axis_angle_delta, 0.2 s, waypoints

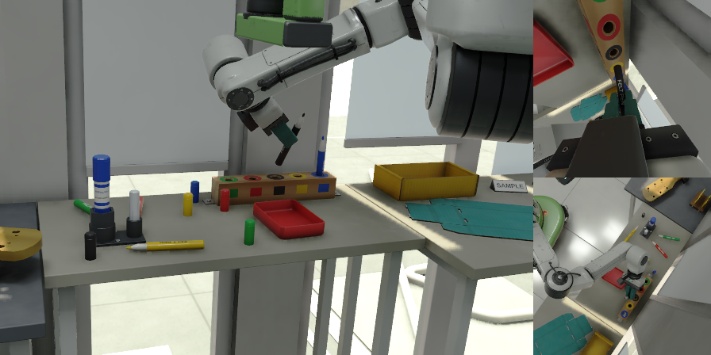R 904 -123 139, 21 -71 -67, 93 -6 36, 13. Camera -99 500 420, 83 -48 -30, -48 -87 7

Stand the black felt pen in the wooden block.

position: 1.5 0.6 -0.1; rotation: -0.55 0.77 0.33 10.3; gripper: 0.0
